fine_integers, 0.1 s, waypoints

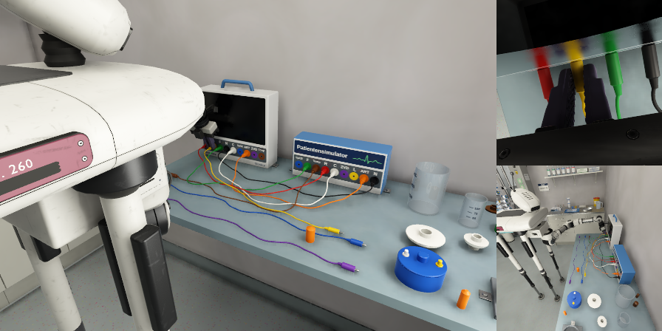R 874 307 59, 41 0 -91, -1 -100 -1, 11. Base. Camera -103 -472 535, 77 47 -42, 51 -86 -2
87354,30691,5941,-30686,205,-6577,1069,0,0,0

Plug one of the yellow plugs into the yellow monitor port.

87246,30740,6043,-30672,-13,-6423,2369,31,-8,8
